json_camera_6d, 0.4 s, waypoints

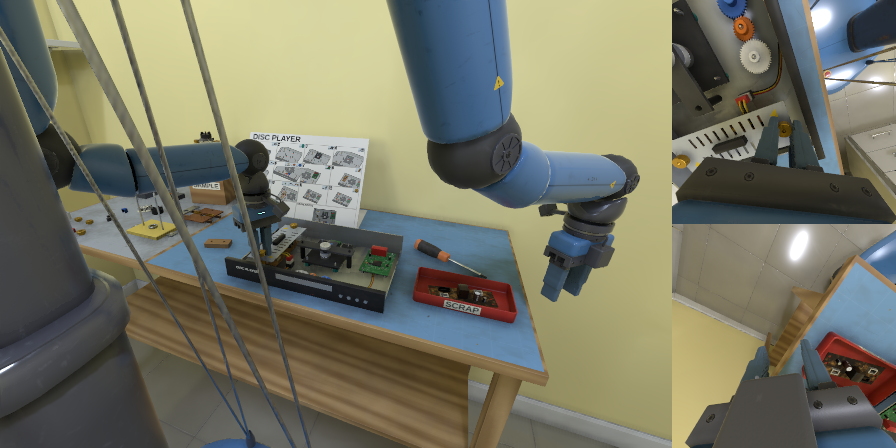R 435 127 593, -1 90 43, -95 13 -29, 46. L -178 64 731, -1 90 43, -78 27 -57, 19. Base. Camera 436, 1 -90 -43
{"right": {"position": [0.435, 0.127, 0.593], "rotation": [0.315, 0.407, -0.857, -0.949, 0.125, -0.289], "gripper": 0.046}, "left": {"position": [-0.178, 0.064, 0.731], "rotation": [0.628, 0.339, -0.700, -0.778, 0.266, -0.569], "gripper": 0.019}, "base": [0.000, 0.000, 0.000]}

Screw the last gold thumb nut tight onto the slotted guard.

{"right": {"position": [0.435, 0.127, 0.592], "rotation": [0.315, 0.408, -0.857, -0.949, 0.125, -0.289], "gripper": 0.046}, "left": {"position": [-0.179, 0.065, 0.730], "rotation": [-0.254, 0.412, -0.875, -0.967, -0.113, 0.228], "gripper": 0.014}, "base": [0.000, 0.000, 0.000]}
